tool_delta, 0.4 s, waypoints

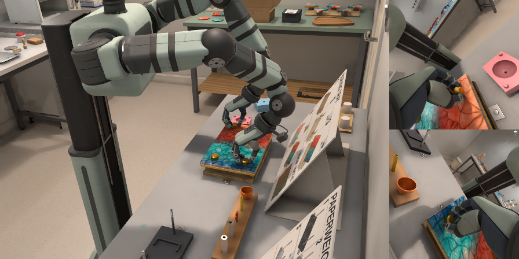R 107 634 911, -1 100 0, -99 -1 12, 16, tips 14 25 104, 18 54 105, 3 53 105, -10 48 102. L 96 633 1137, -2 100 0, 99 2 -14, 16, tips 13 -24 104, 18 -52 105, 3 -53 105, -11 -47 102. Base. Camera 700, -3 49 87, 100 7 0

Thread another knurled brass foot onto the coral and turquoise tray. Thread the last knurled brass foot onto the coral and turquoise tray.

R500498500500500496503t500499500i499501500m500501500r500502500 L500500500500500496502t500501499i500499500m500499500r500498500 B500500500
